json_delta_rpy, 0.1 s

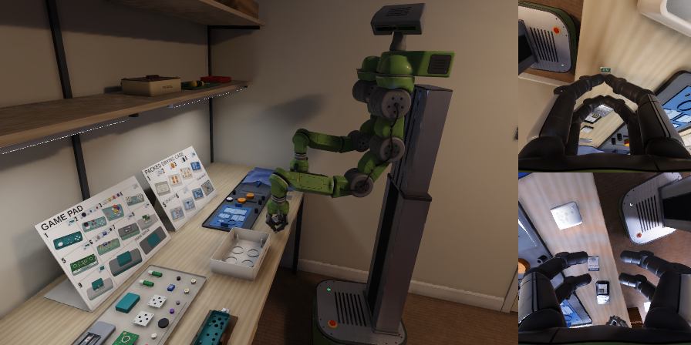R 378 -90 115, 0 -1 -100, -93 37 0, 40, tips 18 -28 130, 18 28 130, -18 28 131, -18 -28 131. L 460 203 41, 4 -24 -97, 99 15 0, 0, tips 18 7 147, 18 -8 147, -18 -6 146, -18 5 146. Base. Camera 399 1378 730, 11 -93 -35, -99 -13 3

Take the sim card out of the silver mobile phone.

{"left": {"position": {"x": 0.1, "y": 5.4, "z": -6.8}, "rotation": {"roll": -0.3, "pitch": -0.2, "yaw": 0.3}, "middle": {"middle_x": 0.0, "middle_y": 1.1, "middle_z": 0.0}}}
